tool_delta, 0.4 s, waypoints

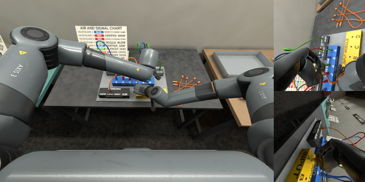R 26 625 409, 12 78 61, -97 -5 25, 1, tips 15 39 122, 25 61 126, 6 52 123, -13 49 121. L 25 499 451, -46 88 9, -50 -18 -84, 0, tips 18 -38 108, 24 -52 109, 6 -45 63, -14 -43 56. Base. Head 0 57. Camera 714, 0 84 54, 100 0 0

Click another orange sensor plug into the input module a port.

R499499501500500500514t502489502i500504499m500513501r499514500 L500500500500500500501t500493497i499505497m500500500r500500500 B500500500
